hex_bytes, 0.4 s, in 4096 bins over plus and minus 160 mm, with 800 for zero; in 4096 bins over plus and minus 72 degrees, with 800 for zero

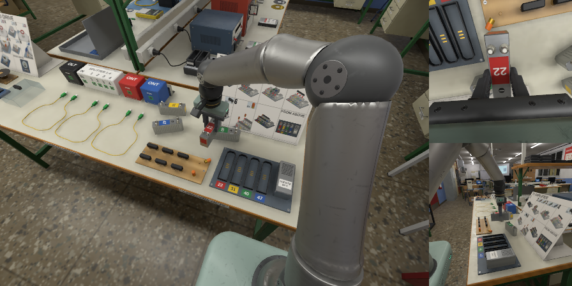R -11 539 474, 0 100 0, -90 0 43, 31. Camera 676, 0 81 59, 100 0 0

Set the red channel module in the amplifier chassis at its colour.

A204739EA7FC80277DCE2
